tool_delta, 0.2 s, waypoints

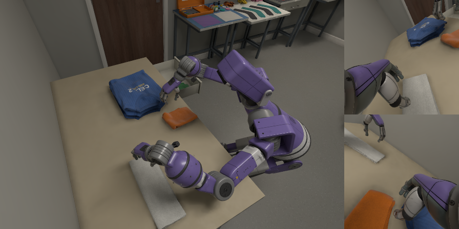R 8 759 826, 5 100 3, -91 6 -41, 43, tips 15 18 124, 21 75 125, 4 77 125, -13 76 121. L -100 776 456, -4 100 3, 73 5 -68, 54, tips 15 -12 124, 21 -81 126, 4 -81 125, -13 -82 122. Base. Camera 1697, 1 73 69, 100 -2 0

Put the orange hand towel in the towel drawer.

R525519523501500499494t500506500i500497500m500499499r500499500 L486537517497501516503t500502500i500500500m500498500r500498500 B500500500
